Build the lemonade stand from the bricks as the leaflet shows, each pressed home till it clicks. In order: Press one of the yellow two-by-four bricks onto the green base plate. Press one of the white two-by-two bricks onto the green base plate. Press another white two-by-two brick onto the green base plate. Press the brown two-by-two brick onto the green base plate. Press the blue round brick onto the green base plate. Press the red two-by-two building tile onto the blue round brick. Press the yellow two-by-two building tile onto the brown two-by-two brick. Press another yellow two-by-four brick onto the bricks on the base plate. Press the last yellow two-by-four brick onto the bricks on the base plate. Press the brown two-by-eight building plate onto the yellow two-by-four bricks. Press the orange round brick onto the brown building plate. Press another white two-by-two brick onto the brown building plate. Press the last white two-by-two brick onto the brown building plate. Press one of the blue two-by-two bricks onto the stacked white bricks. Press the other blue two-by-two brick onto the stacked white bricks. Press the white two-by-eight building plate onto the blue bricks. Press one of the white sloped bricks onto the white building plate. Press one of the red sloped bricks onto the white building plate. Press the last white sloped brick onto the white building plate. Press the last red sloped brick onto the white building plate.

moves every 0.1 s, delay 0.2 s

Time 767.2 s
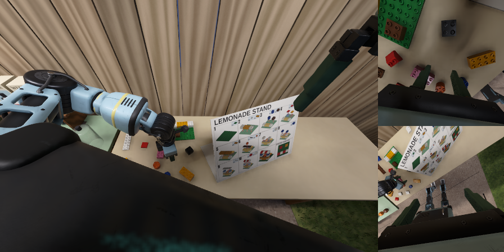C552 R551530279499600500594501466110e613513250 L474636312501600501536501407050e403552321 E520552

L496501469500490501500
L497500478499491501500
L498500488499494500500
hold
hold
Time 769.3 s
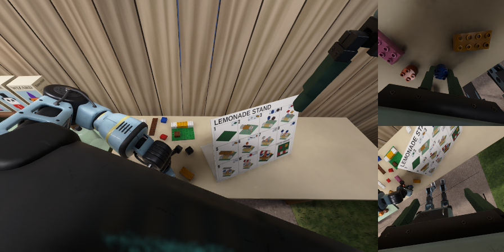C552 R551530279499600500594501466110e613513250 L471644292500600500555500416030e404561319 E520552

L509483522500505500500
L515490535500508500500
L519493543500510500500e513485508
L519494545501510500500e515486508
L519495545501510500500e515490507
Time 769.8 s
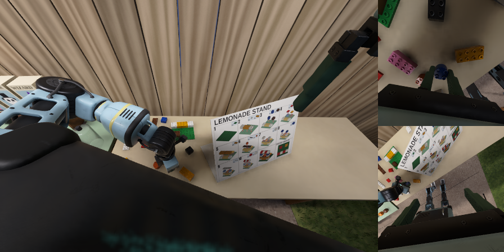C552 R551530279499600500594501466110e613513251 L475638301500600500549500413030e405556321 E520552

L519495545500510500500e516492506
L519497544500510500500e518495505
L519499545501510499500e520497505
L519502544500510500500
L518504543500510500500
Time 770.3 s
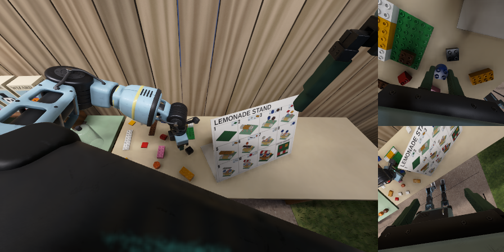C552 R551530279500600500594501466110e613513250 L486636329500600500530500404030e414551324 E520552

L515505536501510500500
L511506527501510500500
L507508518501507499500
L504510510501504499500
L501507504500502500500
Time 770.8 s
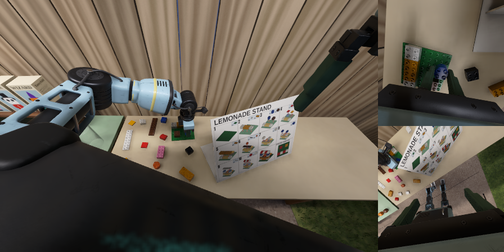C552 R551530279500600500594501466110e613512250 L494638348500600500511500401030e426552326 E520552

hold
hold
hold
L500502500
L500504500
L500504500
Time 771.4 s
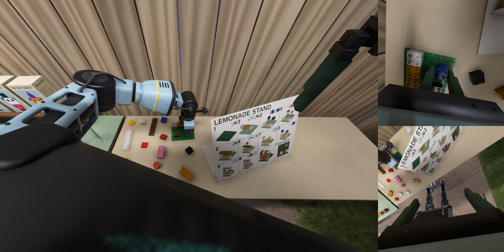C552 R551530279499600500594501466110e613513250 L494640349500600500509500400030e428554326 E520552

L500503500
L500502500
L500503500
L500504500
L500505500
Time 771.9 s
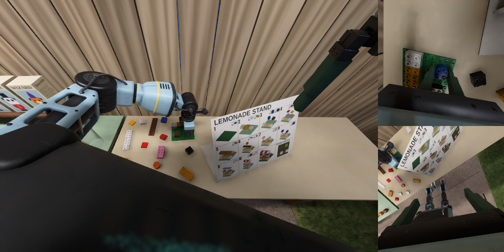C552 R551530279499600500594501466110e613513250 L495642349500600500509500400030e429555326 E520552

L499508500
L499509500
L500509500
hold
L499502500
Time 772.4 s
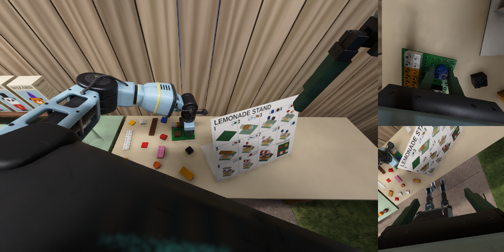C552 R551530279499600500594501466110e613513251 L495643350500600500509500400030e429556326 E520552

L499497500
L499496500
L500496500
hold
hold
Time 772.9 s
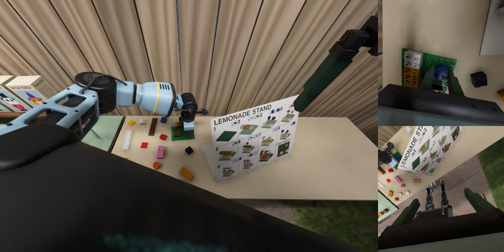C552 R551530279499600500594501466110e613512250 L494642349500600500509500400030e428555325 E520552

hold
L500502500
L500504500500500500513
hold
L500501500
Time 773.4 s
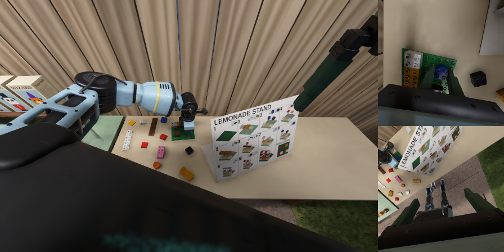C552 R551530279499600500594501466110e613512250 L494642349500600500509500400030e429555326 E520552

hold
hold
hold
L500498500500500500507
L497487499
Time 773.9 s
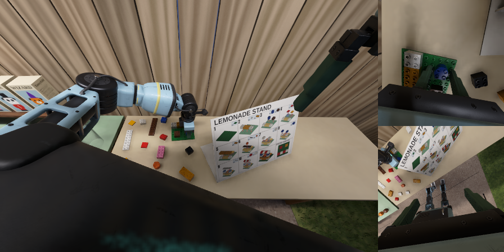C552 R551530279499600500594501466110e613512250 L494643349500600500509500400043e429556326 E520552

L491477498500501500500
L475482493500502500500
L460493488500503500500e461488495
L451499486500503500500
L450499486500503500500
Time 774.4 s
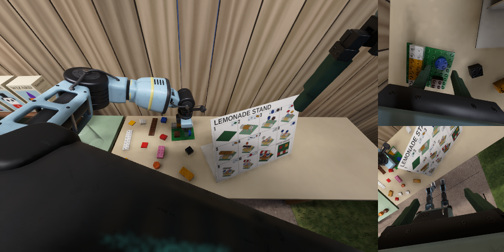C552 R551530279499600500594501466110e613512250 L492637349500600500508500400050e422552326 E520552

L450501485499503501500
L451501486499503500500
L450502486500503500500
L450502486500503500500
L454501487499503500500
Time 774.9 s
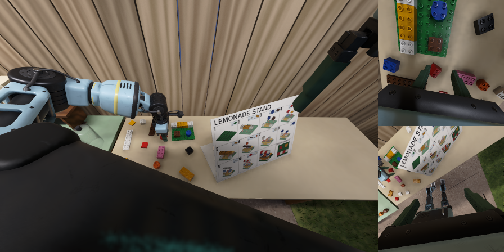C552 R551531279499600500594501466110e613513250 L463636340500600500501500400050e397548318 E520552

L458501488499503501500e468494476
L468501490500503501500e477494481
L477501493500503500500
L488501497
L496500499
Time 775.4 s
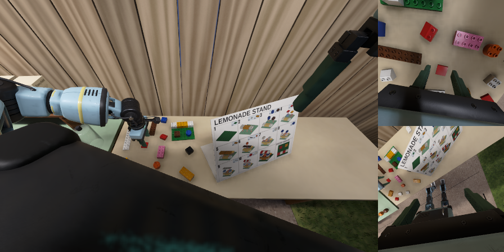C552 R551531279499600500594501466110e613513250 L439637333500600500496500400050e377546305 E520552

L500500500
hold
L500502500
L500512500
L501522500500501500500
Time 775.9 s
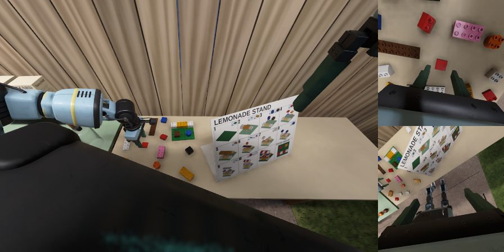C552 R551531279499600500594501466110e613513250 L436637332500600500494500400050e375546303 E520552

L500522501
L500517501
L500511500
L500506499
hold
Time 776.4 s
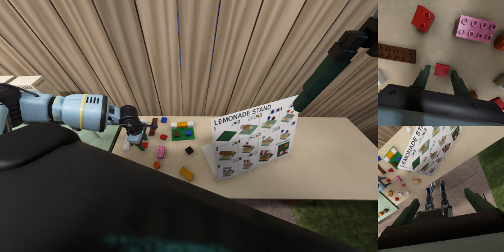C552 R551531279499600500594501466110e613513250 L436646333500600500493500400050e378549305 E520552

L500504499500500500460
L500504499500500500460
L500504499500500500460
L500504500500500500467
hold
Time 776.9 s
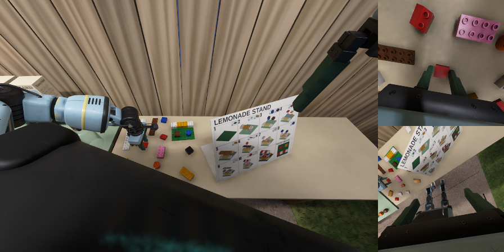C552 R551531279499600500594501466110e613513251 L436646333500600500493500400033e378549305 E520552

hold
L502494501
L507484503500499500500
L521479507500498500500
L535481510500497500500e523494520
L543486512500497500500
